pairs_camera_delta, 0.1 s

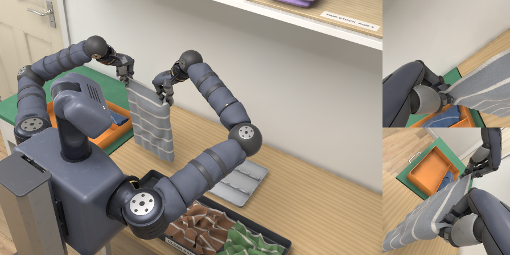R -92 -94 1468, 2 71 71, -83 -38 40, 0, tips 13 38 125, 17 51 125, 6 45 63, -10 43 55, -22 42 50. L -236 -170 1553, 0 73 68, -56 57 -61, 0, tips 15 -47 124, 22 -55 127, 4 -47 124, -12 -47 122, -28 -49 109. Camera 1183, 5 -78 -62

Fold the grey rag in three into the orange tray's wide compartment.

R: position x=+1 y=+0 z=-1 rotation rx=-0.1 ry=+0.1 rz=+0.0 thumb thumb_x=+6 thumb_y=+35 thumb_z=-17 index index_x=+6 index_y=-33 index_z=-20 middle middle_x=+0 middle_y=+0 middle_z=+0 ring ring_x=+0 ring_y=+0 ring_z=+0 little little_x=+1 little_y=+0 little_z=+0 | L: position x=+0 y=+0 z=+0 rotation rx=-0.1 ry=+0.1 rz=+0.0 grip=+1 thumb thumb_x=+4 thumb_y=-29 thumb_z=-16 index index_x=-3 index_y=+24 index_z=-11 middle middle_x=+1 middle_y=+6 middle_z=-3 ring ring_x=+0 ring_y=+0 ring_z=+0 little little_x=+0 little_y=+0 little_z=+0
